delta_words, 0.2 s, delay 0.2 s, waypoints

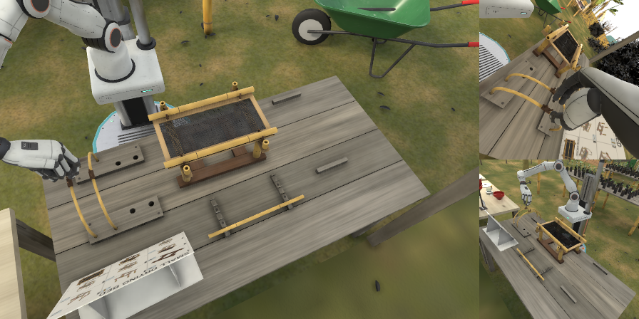R -537 944 454, 9 98 -19, 91 0 42, 29, tips 21 41 176, 34 92 178, 9 91 178, -14 57 94, -30 55 84. Base. Camera 1189, 5 87 49, 100 -6 0

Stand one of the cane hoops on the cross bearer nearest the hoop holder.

R right 1 down 2 away 1 tipaway 0 close 1t500500500m500500500r500500500l500500500 B500500500
